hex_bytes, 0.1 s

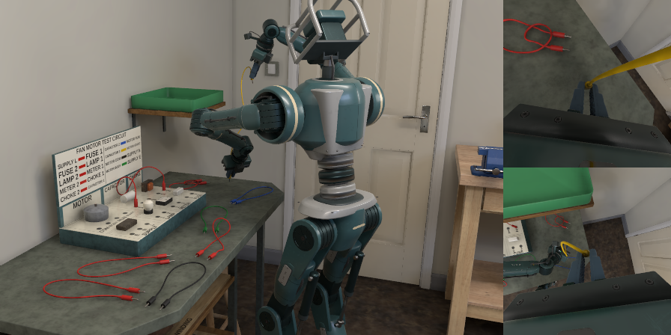R 10 220 2208, -32 89 33, 34 -22 91, 11. L -82 639 2170, -28 76 59, 89 -3 46, 11. Base. Camera 701, 0 27 96, 100 -1 0

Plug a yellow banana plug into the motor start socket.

73E8B280B7FF815855FF18297837318137EA7EEFFF800800800
